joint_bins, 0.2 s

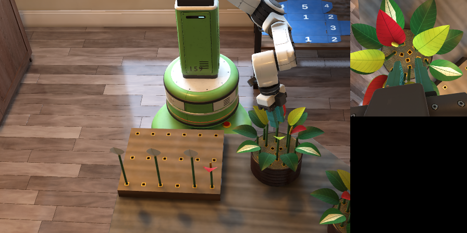R joints -80 59 73 86 -44 -91 -49, 792 346 1025, 18 23 -96, 80 -59 1, 24. Torso joints 583. Base. Camera 2089 247 2351, -70 -13 -71, -11 99 -8

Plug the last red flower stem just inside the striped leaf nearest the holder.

133 127 131 137 124 128 142 64 128 128 128 128
